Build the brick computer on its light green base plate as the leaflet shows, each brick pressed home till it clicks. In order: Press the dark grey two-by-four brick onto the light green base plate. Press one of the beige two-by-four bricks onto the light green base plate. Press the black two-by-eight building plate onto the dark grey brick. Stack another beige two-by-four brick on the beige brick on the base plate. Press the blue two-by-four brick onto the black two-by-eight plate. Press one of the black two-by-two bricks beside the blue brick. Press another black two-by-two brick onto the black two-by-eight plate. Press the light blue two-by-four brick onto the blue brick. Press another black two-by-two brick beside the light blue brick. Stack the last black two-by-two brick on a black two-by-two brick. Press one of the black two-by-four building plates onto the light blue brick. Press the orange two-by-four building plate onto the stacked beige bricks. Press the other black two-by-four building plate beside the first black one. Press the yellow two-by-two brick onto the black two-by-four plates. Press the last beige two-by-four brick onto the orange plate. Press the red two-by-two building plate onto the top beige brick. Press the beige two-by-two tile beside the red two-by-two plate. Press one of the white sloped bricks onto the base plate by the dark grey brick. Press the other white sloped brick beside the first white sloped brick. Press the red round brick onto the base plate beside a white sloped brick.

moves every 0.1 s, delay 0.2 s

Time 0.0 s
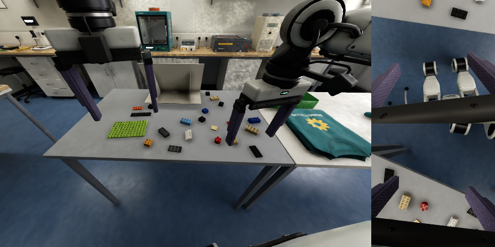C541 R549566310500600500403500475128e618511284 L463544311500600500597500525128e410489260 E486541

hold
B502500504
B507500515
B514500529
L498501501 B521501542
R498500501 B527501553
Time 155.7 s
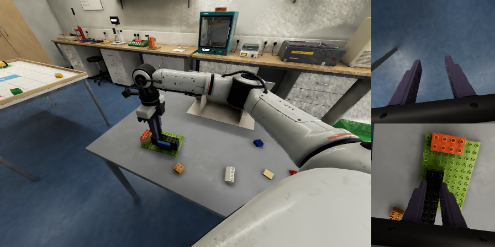C541 R469599344500600500528500596025e542537329 L353592246500600500438500421045e376525175 E470541

hold
R500507500
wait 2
R500513500
R500519500
R500519500
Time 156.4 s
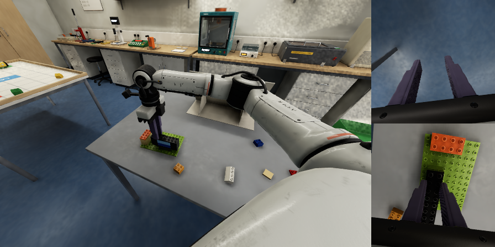C541 R469600345500600500529500596025e542537329 L353592246500600500438500421045e375525175 E470541

hold
hold
R500508500
R500501500
R500500500
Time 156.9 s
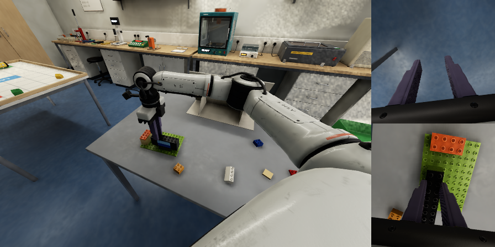C541 R468601345500600500529500596025e542538329 L353592247500600500438500421045e375525175 E470541

hold
hold
hold
R500500500500500500520
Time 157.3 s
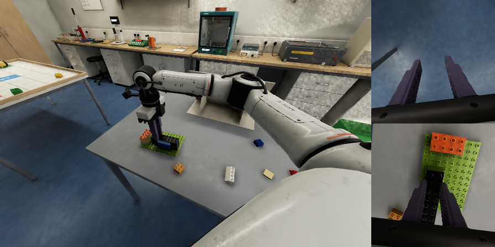C541 R469600344500600500528500596025e542537329 L353592246500600500438500421045e376525175 E470541

hold
hold
hold
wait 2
R501499499
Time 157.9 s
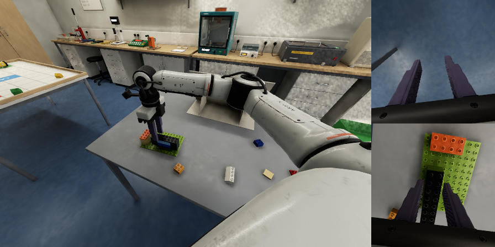C541 R469600344500600500528500596045e542537329 L353592246500600500438500421045e376525175 E470541

R503492496500501500500
R507486491500503500500
R518487478500508500500
R529493463500512500500
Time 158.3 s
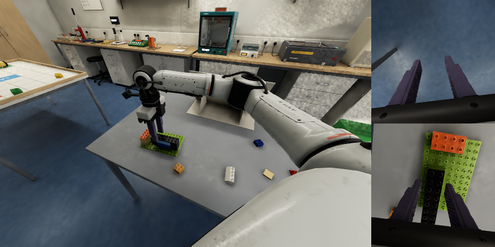C541 R469599344500600500529500596045e543537329 L353592246500600500438500421045e376525175 E470541

R536500456500515500500
R537508454499515499500
R532516458498513499500
R527524465499511499500
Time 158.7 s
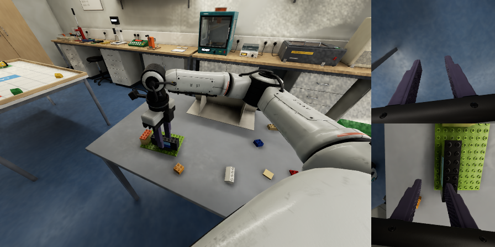C541 R483596327499600501547499588045e560537330 L353592246500600500438500421045e376525175 E470541

R518530478499508500500
R509531488499504500500
R503524495
R501516499
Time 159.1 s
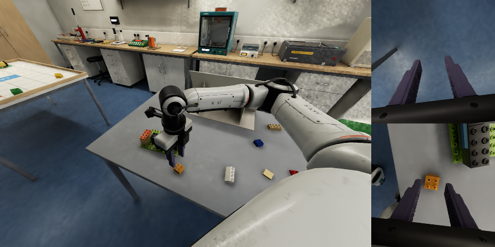C541 R492605315499600501559500581045e566542329 L353592246500600500438500421045e376525175 E470541

hold
R500502500
hold
hold
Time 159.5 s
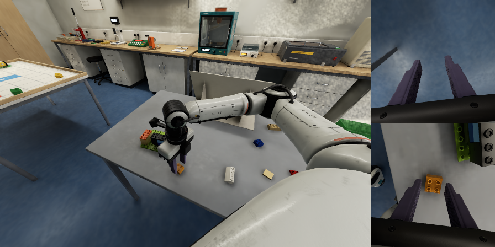C541 R493613314500600500560500580045e567545328 L353592246500600500438500421045e376525175 E470541

R500504500
R500507500
hold
hold
hold
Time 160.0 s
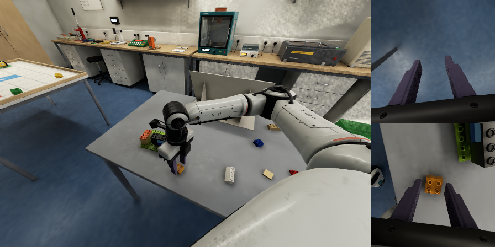C541 R493615314500600500560500580045e567546328 L353592246500600500438500421045e376525175 E470541

R500500500500500500460
R500500500500500500460
R500500500500500500460
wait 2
R500500500500500500472
hold
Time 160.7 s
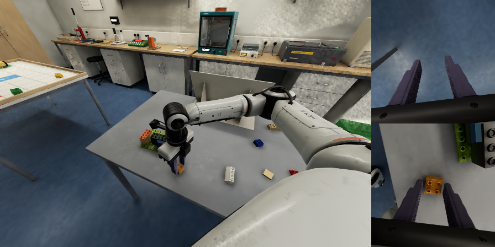C541 R493615314500600500560500580025e567546328 L353592246500600500438500421045e376525175 E470541

hold
R500496500
R500489500
R499478503500499500500
R496464507499498500500e497479503
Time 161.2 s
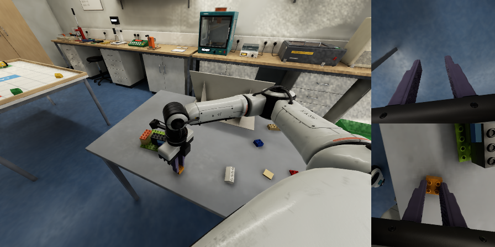C541 R493613314500600500560500580025e567545328 L353592246500600500438500421045e376525175 E470541

R491458515499495499500e490478503
R484461526500490499500e484481503 Le500499500
R479471536500487500500
R475481542500486500500
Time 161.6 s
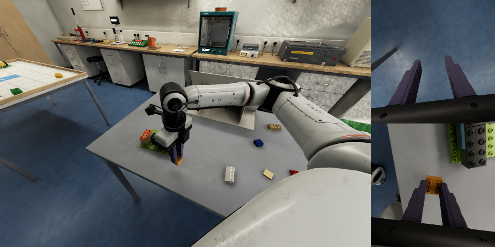C541 R491600317500600500556500583025e565539329 L353593246500600500438500421045e376525175 E470541

R475489542501486500500
R478497537501487500500
R485502528502491501500
R493506515502495501500
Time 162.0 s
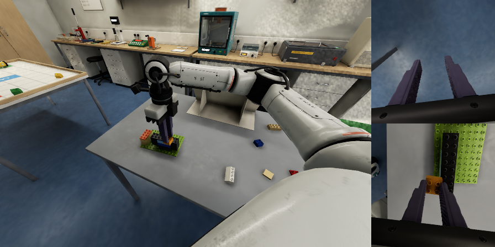C541 R481590334501600498538501593025e555534330 L353592246500600500438500421045e376525175 E470541

R498507505
hold
hold
hold
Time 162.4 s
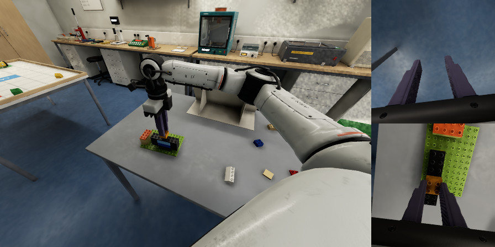C541 R477592342500600500529500596025e550534330 L353592246500600500438500421045e376525175 E470541

R500503500
R499507500
R499508500
R500507500500499500500
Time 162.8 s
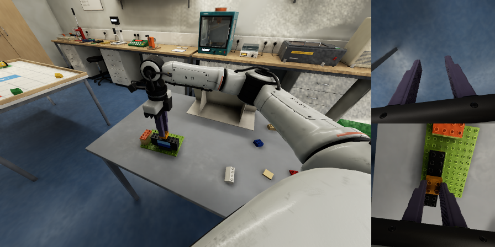C541 R476594342500600500529500596025e550535330 L353592246500600500438500421045e376525175 E470541

R500509500
R500513500
R500517500
R500519500
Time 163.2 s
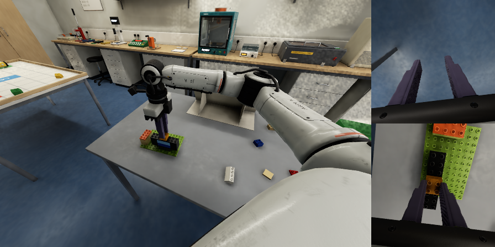C541 R476596342500600500528500596025e550536330 L353592246500600500438500421045e375525175 E470541

hold
hold
R500510500
R500502500
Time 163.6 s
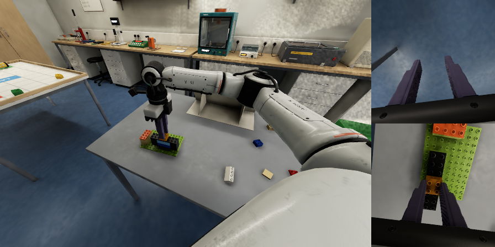C541 R476596343500600501528499596025e550536330 L353592247500600500438500421045e375526175 E470541

R500500500
hold
hold
hold
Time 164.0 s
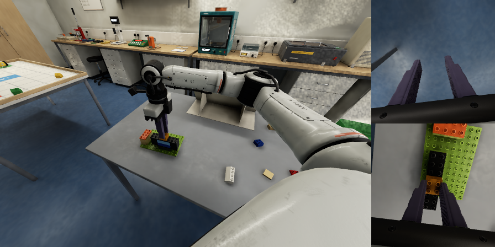C541 R476596342500600500528500596025e550536330 L353592246500600500438500421045e376525175 E470541

R500500500500500500520
hold
hold
hold
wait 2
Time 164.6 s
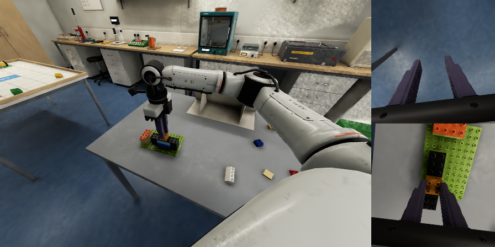C541 R476596342500600500528500596037e550536330 L353592246500600500438500421045e376525175 E470541

R501498500
R504492501500502500500
R510487501500506500500
R528487501500514500500
